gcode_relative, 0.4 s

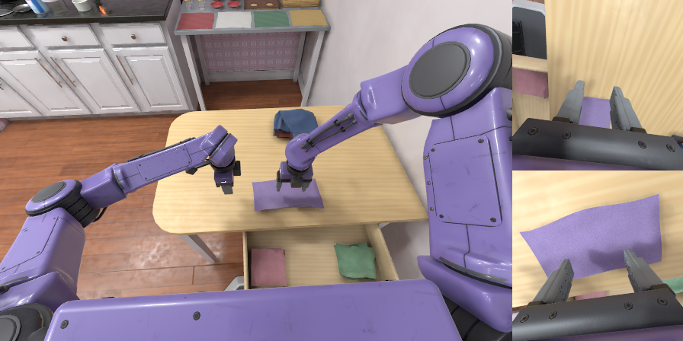R 453 -143 872, 1 0 -100, -6 -100 0, 78. L 449 69 918, 2 0 -100, 100 -1 2, 41. Base. Head -3 58. Camera 119 -4 1523, 53 -3 -85, -5 -100 0

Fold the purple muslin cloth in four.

T1 G91 G1 X0.2 Y0.5 Z0.2 A0.1 B-0.1 C0.3 S81.4
T2 G91 G1 X-0.1 Y0.7 Z0.0
